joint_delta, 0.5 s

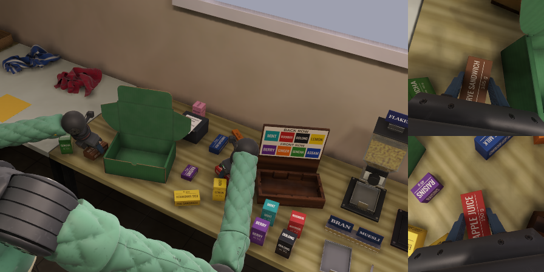R joints 24 38 -14 86 58 -83 -42, 831 -458 35, 26 33 -91, 78 -63 0, 45. L joints 41 34 -60 104 -147 78 47, 778 93 32, 42 -8 -91, -19 -98 0, 52. Torso joints 749. Base. Camera -295 -667 1143, 75 21 -63, 31 -95 5

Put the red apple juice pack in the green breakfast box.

R521503514595486431621495 L542493519546533581529496 B500500500
